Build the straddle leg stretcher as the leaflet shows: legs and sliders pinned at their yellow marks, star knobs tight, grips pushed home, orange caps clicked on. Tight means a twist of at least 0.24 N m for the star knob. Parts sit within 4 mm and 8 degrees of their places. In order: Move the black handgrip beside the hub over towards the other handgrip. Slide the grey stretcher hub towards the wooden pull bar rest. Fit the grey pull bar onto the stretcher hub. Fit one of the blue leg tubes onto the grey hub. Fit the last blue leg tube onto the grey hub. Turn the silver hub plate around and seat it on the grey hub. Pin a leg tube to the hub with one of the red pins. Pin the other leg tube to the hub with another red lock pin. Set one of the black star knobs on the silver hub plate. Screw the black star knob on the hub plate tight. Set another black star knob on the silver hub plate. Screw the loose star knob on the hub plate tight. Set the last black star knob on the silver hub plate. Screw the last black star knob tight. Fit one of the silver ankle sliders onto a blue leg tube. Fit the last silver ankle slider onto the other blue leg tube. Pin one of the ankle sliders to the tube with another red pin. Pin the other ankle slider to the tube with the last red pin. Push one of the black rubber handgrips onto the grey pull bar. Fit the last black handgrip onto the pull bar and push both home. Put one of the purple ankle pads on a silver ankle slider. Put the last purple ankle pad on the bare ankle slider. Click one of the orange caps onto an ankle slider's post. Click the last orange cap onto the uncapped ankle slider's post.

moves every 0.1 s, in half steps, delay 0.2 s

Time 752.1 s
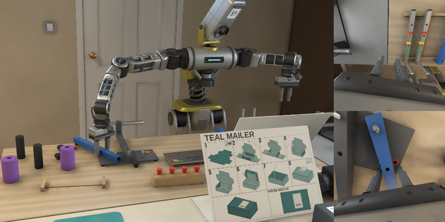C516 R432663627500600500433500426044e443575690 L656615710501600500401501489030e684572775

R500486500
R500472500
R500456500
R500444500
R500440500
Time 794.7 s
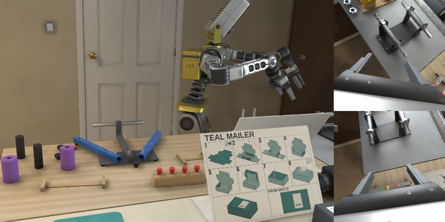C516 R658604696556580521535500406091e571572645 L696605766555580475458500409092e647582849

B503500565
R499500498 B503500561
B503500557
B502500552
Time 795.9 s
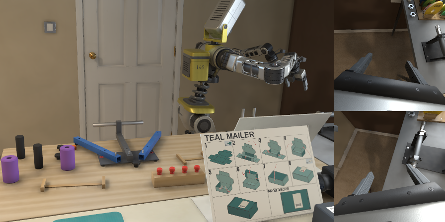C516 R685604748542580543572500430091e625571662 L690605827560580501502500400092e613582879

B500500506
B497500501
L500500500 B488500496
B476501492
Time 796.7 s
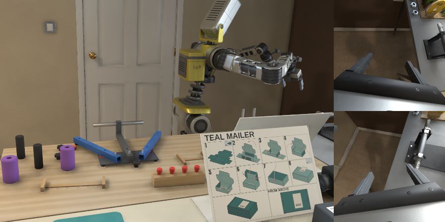C516 R674604746542580544572500431091e612571659 L678605825560580501502500400092e598582876

B436502480
B434502479
B435501479
B438501480
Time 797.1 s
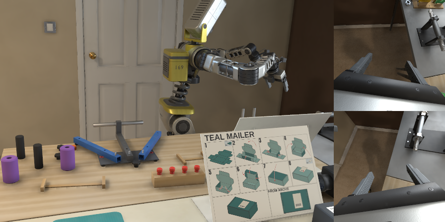C516 R647604732544580541568500427091e579571648 L656605811560580498496500400092e578582866

B442501482
B449501484
B458500487
B468500490
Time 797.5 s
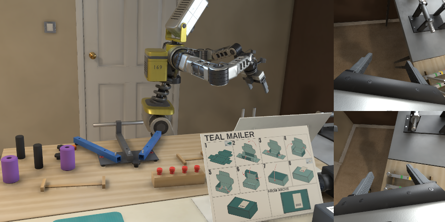C516 R618604719547580539564500423091e547571640 L632605798560580495491500400092e559582858

B478500493
B490500496
B498500494
B501500484
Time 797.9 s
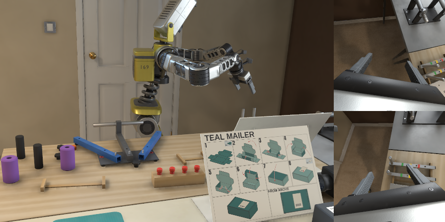C516 R605604714548580537562500421091e535571638 L621605793560580493488500401092e551582855

B501500470
L498498496 B500500457
R499500498 B499500446
R499500498 B499500437
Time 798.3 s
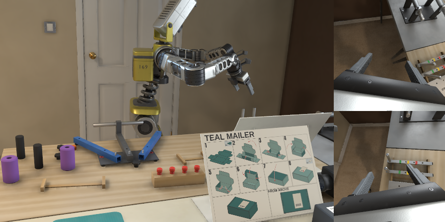C516 R603604709549580535558500418091e529571635 L622605786559580490483500401092e555582851

B500500430
R499500498 L499500498 B500500426
B500500425
B500500427
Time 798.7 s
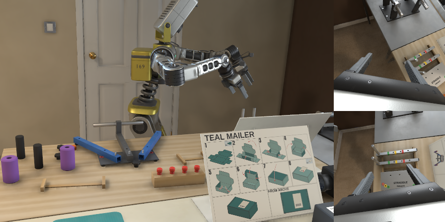C516 R591604687555580525542500409091e505571629 L625605760556580479465500406092e571582837

B500500430
B500500436
B500500445
B500500456
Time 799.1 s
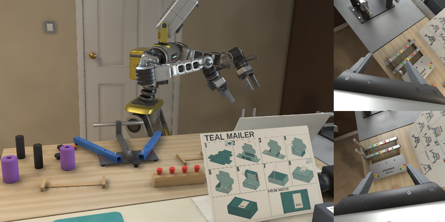C516 R573604665559580513521500402091e476571628 L621605729550580468446500416092e586582815

L501500502 B500500468
R503500501 B500500482
L502500504
R503500503
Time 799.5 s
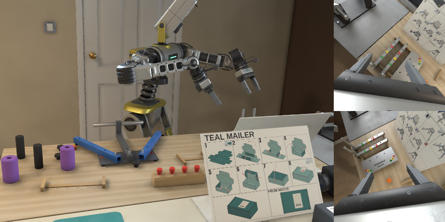C516 R558604653560580504506500400091e457571630 L616605709545580461434500425092e593582800

hold
hold
hold
hold
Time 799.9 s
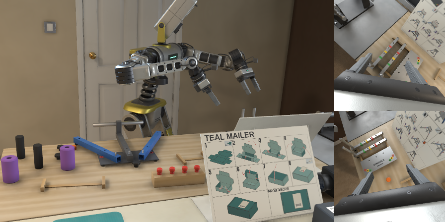C516 R559604654560580504506500400091e457571630 L616605709545580460434500425092e593582800

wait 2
R512512501503498501500 L490490498498490501500
R525526502507496501500 L478488495497480503500
R546546503512492501500 L452514487494464505500
R564564506516488501500 L430548481490448507500
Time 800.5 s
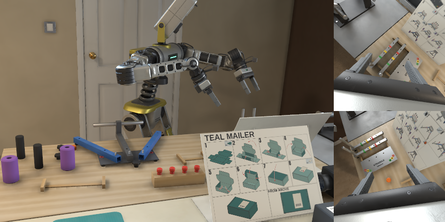C516 R561607654560580507507503400091e460573630 L613604709547580463439499421092e593581798

R577576509521484502500 L422572478485438505500
R583580508521484502500 L425582479482436504500
R583582508521484502500 L428588482480436500500
R583582508522484499500 L433590484479436497500e449564436
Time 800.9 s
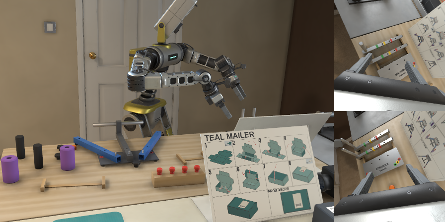C516 R577622656557579524518517403091e475581630 L598617704557579477478488403092e588592784

R580578507521486497500 L441592487478440495500e444562444
R573570506517488499500 L451590489477446493500e442560456
R553550506513490499500 L467570495481458493500
R533532505508494498500 L484546499487474495500
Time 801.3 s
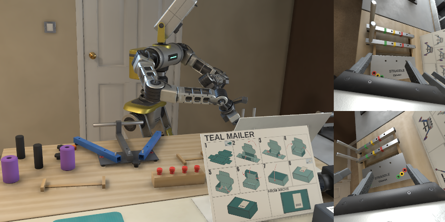C516 R594639657553574542528531409091e493592636 L585637701567574492520472406092e576605771

R516514501504498498500 L496522500495488498500
L500508500
hold
hold
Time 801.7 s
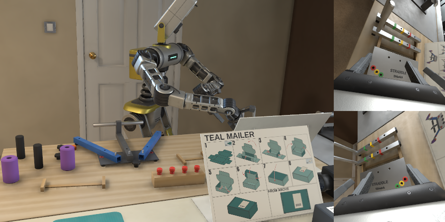C516 R598643658552572546531534411091e498595640 L583643701570572497531466411092e572610769

R502508499 L498504501
R502518499 L498512501498498501500
R503534501501500502500 L498524501498496501500
R503546501 L498534501500494500500
R503552501 L497542499
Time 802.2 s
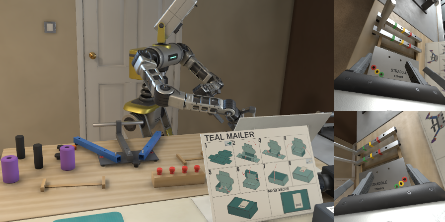C516 R599645658552572546531534411091e499596640 L583644701569572497532466412092e572610769

R502550499 L497544499
R500538500 L498542501e494510505
R500524500 L500538500e495506504
R500510500 L500528500
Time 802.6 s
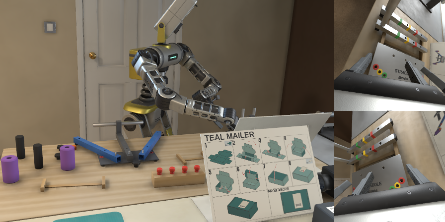C516 R599657658552572546531535412091e501601644 L582654701569572499534466412092e569614770

R500504500498500501493 L500516500500500500492
R500502500 L500508500
R500502500500500500485 L500506500500500500491
R500504500
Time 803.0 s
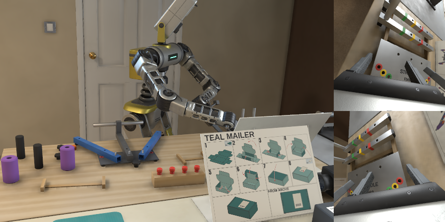C516 R599659658552572546531534411084e502602645 L583659701570572499534466412084e568615770

R500504500500500500492 L500502500500500500492
R500504500 L500502500
R499502507502500499490 L501502497498500501490
R499504507
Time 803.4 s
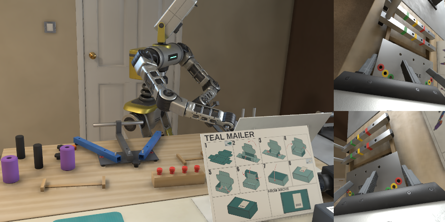C516 R599660657552572545531534411068e502602645 L582660702569572499534466412068e567615770

R499504516 L503498492
L502498490
hold
hold
hold
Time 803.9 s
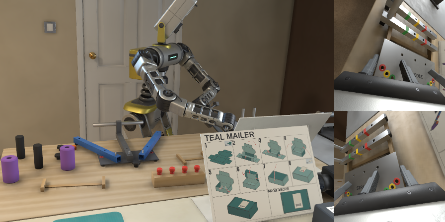C516 R599660656553572544530533410060e501602645 L582661702569573500535467412059e567616770

R499498516 L503494492
R499494516 L503488492
R498484514e501488493 L503478492
R498476514 L503472492
R498472514 L505468491
R498474514 L503470492
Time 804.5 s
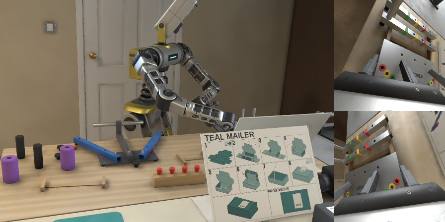C516 R599658656553572544530533410059e501600644 L582659702569573500535467412059e568615770

R498480514 L503476492
R498488514 L503482492
R498494514
R498496514
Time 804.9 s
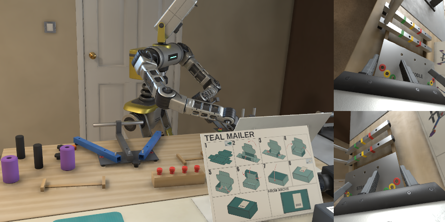C516 R599653656553572544530533410059e500599642 L582654702569573500535467412059e569614770

hold
hold
hold
R498488514 L503484492
R497476512503498501500 L505472491497504497500
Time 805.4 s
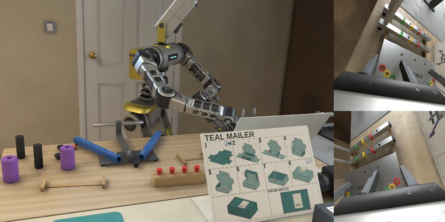C516 R599653656553572544530533410059e500598642 L582654702569573500535467412060e569614770

R489466509503508501500 L512462492497514497500
R479464507503520501500 L523456496497524499500e538474525
R471462504503528503500 L529456496496532500500e545470537
R469460505505532502500 L530456493496536500500e543470542
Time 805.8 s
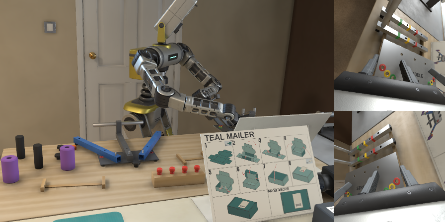C516 R598648656555573541525533409059e495595639 L583649702569572496529467410059e573611773

R470462507504532500500 L528458489496536500500e538472540
R471464509504530500500 L525460488497534499500e534472537
R479472512504522500500 L519468489497526499500
R487478515504512498500 L512476488495518498500
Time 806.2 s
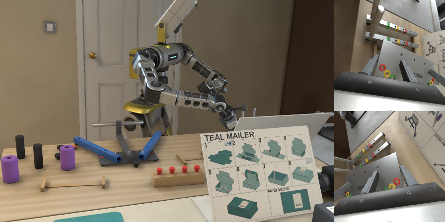C516 R592640653564573526501533405059e485590633 L589641703565573479506467406060e581605782

R494488516504504498500 L504486489
R499494516
hold
hold
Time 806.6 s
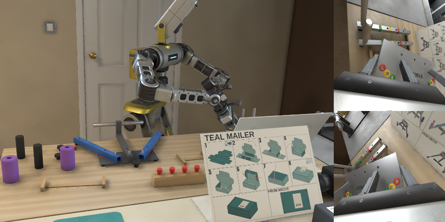C516 R589637653566572519491533406059e482588633 L591638703563573472497467406060e583603784

hold
B500500499
B500500497
B500500496
B500500495
B500500493
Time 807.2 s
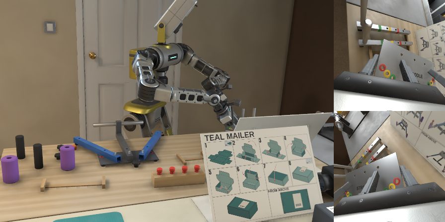C516 R589637653566572519491533406059e481588633 L591638702563573472496467406059e583603784

B500500491
B500500490
B500500490
B500500489
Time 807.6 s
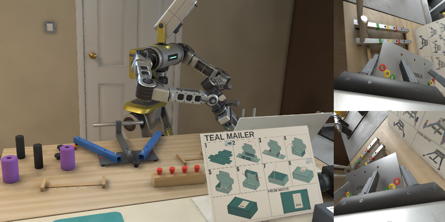C516 R587637651567572518489533406059e479588633 L590638700562573471495467406059e584603782

B500500487
B500500486
B500500485
B500500484
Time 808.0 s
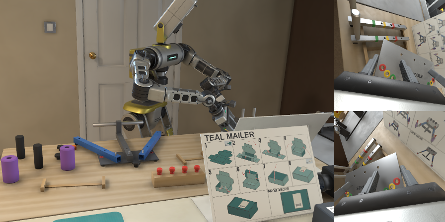C516 R583637647567572515486533407059e474588633 L588638696561573469491467406059e585603779

B500500484
B500500483
L498494490 B500500483
B500500483
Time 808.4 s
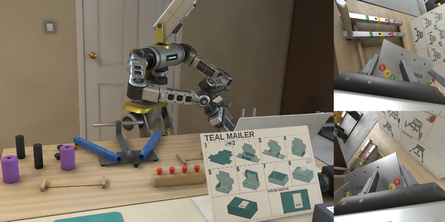C516 R577637642568572512481533408059e467588634 L585638691560573466486467407060e586603773

B500500482
B500500482
B500500482
B500500483
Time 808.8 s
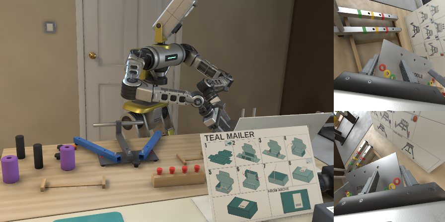C516 R570637637569572508476533409059e460588635 L581638686558573462481467407060e586603767

B500500483
B500500483
B500500483
B500500484
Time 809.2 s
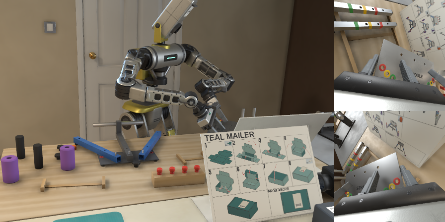C516 R564637633569572505471533410059e454588636 L577638681556573460476467409060e586603762

B500500485
B500500486
B500500486
B500500487
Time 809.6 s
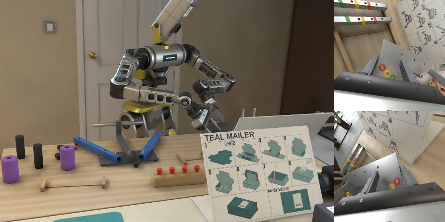C516 R559637630569572502467533411059e449588637 L573638677554573457473467410060e587603758

B500500489
B500500490
B500500491
B500500492
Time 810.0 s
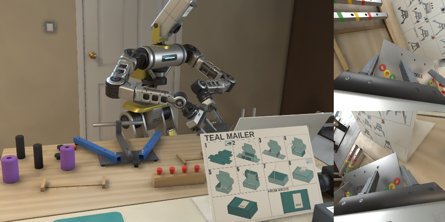C516 R553637627569572499464533413059e444588639 L570638673552573455469467411060e586603753

B500500494
B500500495
B500500497
B500500498
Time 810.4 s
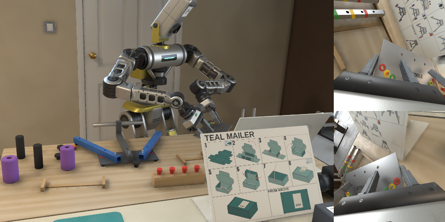C516 R550637625569572497462533414059e441588640 L568638671551573454467467412060e586603751

hold
B500500499
B500500498
B500500496
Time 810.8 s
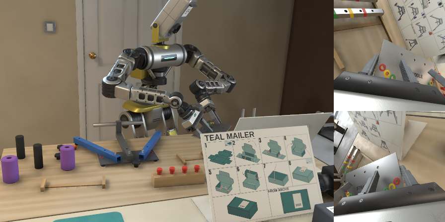C516 R549637625569572497461533414059e441588640 L568638671551573454466467412060e586603751

B500500494
B500500492
B500500491
B500500490
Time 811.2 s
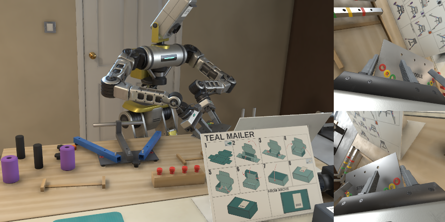C516 R548637624569572496460533414059e440588641 L567638670550573453465467412060e586603750

B500500488
B500500487
B500500486
B500500485
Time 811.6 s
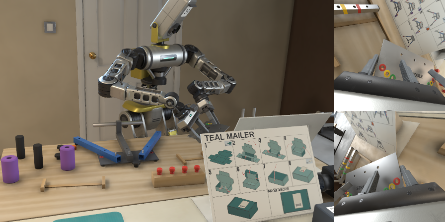C516 R543637622569572494457533416059e435588643 L563638667548573451462467413060e586603746

B500500484
B500500484
B500500484
B500500483
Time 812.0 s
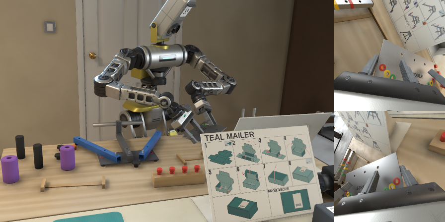C516 R537637619568572490454533418059e429588645 L559638663546573449458467415060e585603741

B500500482
B500500482
B500500483
B500500483
